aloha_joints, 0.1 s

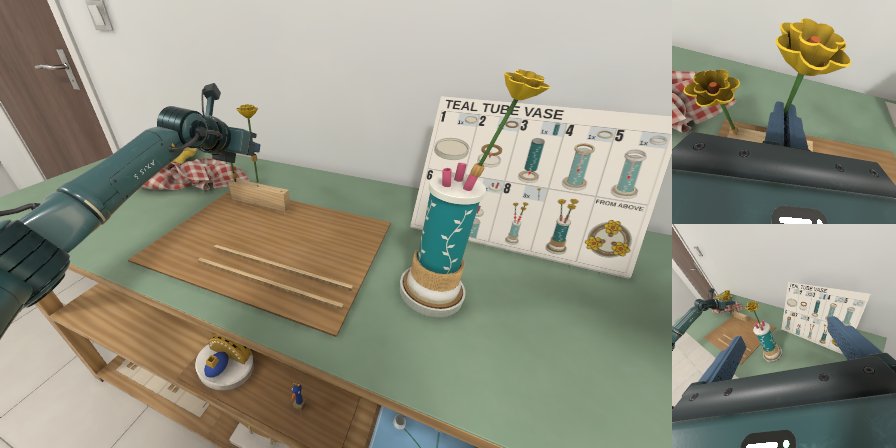R joints 30 91 36 118 -65 72 12, 342 -310 456, 83 48 -29, 51 -86 5, 110. L joints 71 45 -52 63 -117 44 3, 743 385 159, 88 -11 -47, -13 -99 -1, 4. Torso joints 251. Base. Head 14 34. Camera 115 22 418, 80 20 -56, 25 -97 0
[1.248, 0.793, -0.902, 1.099, -2.048, 0.761, 0.057, 0.03, 0.519, 1.592, 0.625, 2.068, -1.143, 1.255, 0.204, 1.00, 0.251, 0.000, 0.000, 0.000, 0.251, 0.600]

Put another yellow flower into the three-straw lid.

[1.291, 0.783, -0.894, 1.126, -1.994, 0.832, 0.019, 0.00, 0.519, 1.592, 0.625, 2.068, -1.143, 1.256, 0.204, 1.00, 0.251, 0.000, 0.000, 0.000, 0.250, 0.600]
